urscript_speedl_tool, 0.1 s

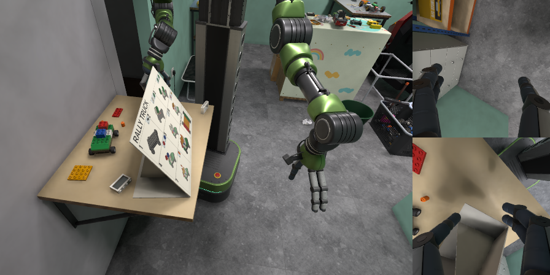R -202 535 867, 2 100 -4, 78 1 63, 72, tips 0 -45 145, 12 44 147, -12 44 147. L 315 556 372, 5 94 -34, -13 34 93, 126, tips 0 75 145, 12 -74 147, -12 -74 147. Base. Camera 662, 3 69 73, 100 -4 0

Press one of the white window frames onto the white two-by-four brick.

speedl(in_tool([-0.116, 0.249, 0.073, -0.09, 0.03, -0.48]), a=5) # right
rq_move(110) # right
set_thumb([0.000, 0.000, 0.000]) # right
set_index([0.000, 0.000, 0.000]) # right
set_middle([0.000, 0.000, 0.000]) # right
speedl(in_tool([0.000, 0.000, 0.000, 0.00, 0.00, 0.00]), a=5) # left
rq_move(0) # left
set_thumb([0.000, 0.000, 0.000]) # left
set_index([0.000, 0.000, 0.000]) # left
set_middle([0.000, 0.000, 0.000]) # left
set_base([0.000, 0.000, 0.00])
